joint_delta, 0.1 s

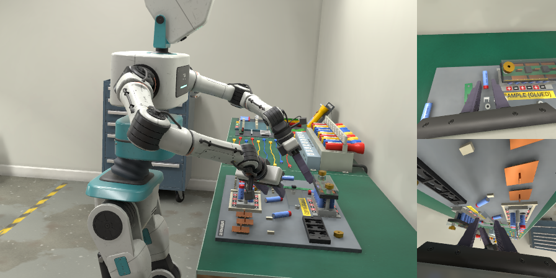R joints 58 66 -82 107 118 -29 120, 474 -134 97, 30 77 -56, -94 35 -2, 44. L joints 72 36 -88 100 41 -71 82, 594 156 74, 57 2 -82, 16 -98 8, 29. Torso joints 380. Base. Camera 495 -1704 554, -14 97 -19, 99 16 5

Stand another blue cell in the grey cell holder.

R380482554457599566363500 L474495466521376500541500
